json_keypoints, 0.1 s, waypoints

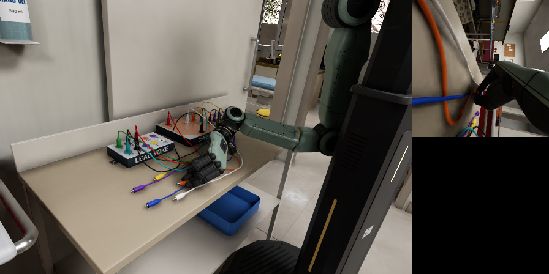R 146 437 18, 15 81 -57, -97 24 10, 0, tips 18 43 149, 21 69 150, 8 53 81, -13 50 72. Base. Camera -378 748 424, 76 -51 -40, -52 -85 9
{"arm": {"points": [128.2, 339.8, 87.1, 155.4, 434.2, 17.5, 136.1, 439.1, 19.4], "thumb": [17.9, 42.6, 148.9], "index": [21.5, 69.1, 150.3], "middle": [8.3, 53.0, 80.6], "ring": [-13.4, 49.7, 72.5]}, "base": [0.0, 0.0, 0.000]}

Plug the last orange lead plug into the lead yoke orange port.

{"arm": {"points": [127.2, 339.4, 86.7, 154.4, 433.8, 17.0, 135.1, 438.7, 18.9], "thumb": [19.6, 49.8, 147.1], "index": [22.0, 63.5, 148.6], "middle": [8.3, 53.0, 81.2], "ring": [-13.4, 50.0, 71.9]}, "base": [0.8, 0.0, 0.000]}
